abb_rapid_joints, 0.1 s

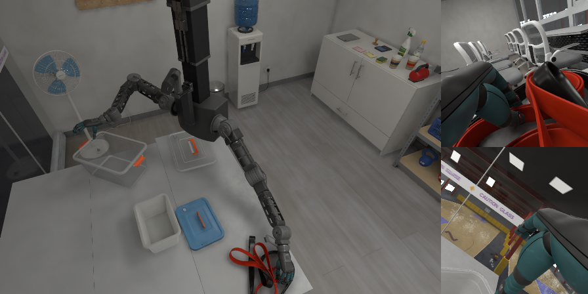R joints 34 102 -33 128 18 -56 87, 545 -492 1080, 60 -30 -74, 67 -30 67, 96, tips 15 -12 123, 21 106 124, 4 106 125, -13 107 122. L joints 22 49 27 39 59 -28 -13, 517 869 778, 51 7 -86, -53 -75 -38, 8, tips 16 -33 126, 21 -55 127, 4 -56 126, -13 -62 123. Torso joints 249. Base. Camera 1053 942 2159, -58 -43 -70, -58 82 -3
T_ROB_R: MoveAbsJ [34.0,102.0,-33.1,127.7,18.3,-55.9,87.4], vmax, fine, tool0;
T_ROB_R: g_MoveTo 96.0;
T_ROB_R: Set_thumb [15.0,-12.1,123.1];
T_ROB_R: Set_index [21.1,105.7,124.2];
T_ROB_R: Set_middle [3.9,106.4,125.3];
T_ROB_R: Set_ring [-12.5,106.7,121.6];
T_ROB_L: MoveAbsJ [22.3,49.4,26.6,38.6,58.6,-27.9,-12.7], vmax, fine, tool0;
T_ROB_L: g_MoveTo 7.6;
T_ROB_L: Set_thumb [15.7,-32.9,126.1];
T_ROB_L: Set_index [20.9,-55.5,126.8];
T_ROB_L: Set_middle [4.2,-55.6,126.2];
T_ROB_L: Set_ring [-12.7,-62.0,122.5];
Set_torso [249.2];
Set_base [0.0,0.0,0.0];

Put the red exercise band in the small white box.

T_ROB_R: MoveAbsJ [34.1,102.4,-33.2,127.7,18.5,-55.6,87.5], vmax, fine, tool0;
T_ROB_R: Set_thumb [14.9,-12.0,123.1];
T_ROB_R: Set_index [21.1,105.6,124.3];
T_ROB_R: Set_middle [3.9,106.3,125.3];
T_ROB_R: Set_ring [-12.6,106.7,121.6];
T_ROB_L: MoveAbsJ [21.6,49.0,26.8,38.9,58.4,-28.1,-12.0], vmax, fine, tool0;
T_ROB_L: g_MoveTo 0.0;
T_ROB_L: Set_thumb [15.7,-48.9,121.1];
T_ROB_L: Set_index [20.9,-46.5,123.8];
T_ROB_L: Set_middle [4.2,-51.6,124.3];
T_ROB_L: Set_ring [-12.9,-59.8,121.9];
